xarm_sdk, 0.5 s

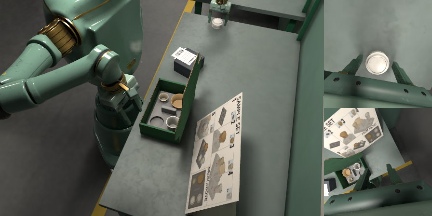R 398 -298 397, 34 0 -94, 1 -100 0, 48. L 262 659 29, 5 -17 -98, -96 -27 0, 83. Base. Camera 753 -651 1155, -32 46 -83, 84 55 -2
right.set_servo_cartesian([397.9, -298.3, 396.8, -179.9, -20.0, 0.5])
right.set_gripper_position(374)
left.set_servo_cartesian([262.1, 659.1, 29.0, 179.9, -10.0, -74.4])
left.set_gripper_position(644)
base.move(0.0, 0.0, 0.0)

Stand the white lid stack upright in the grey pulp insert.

right.set_servo_cartesian([398.0, -298.5, 396.7, -179.9, -20.0, 0.5])
left.set_servo_cartesian([262.1, 659.5, 28.3, 180.0, -9.9, -74.9])
left.set_gripper_position(489)
base.move(-0.1, 0.1, 0.0)
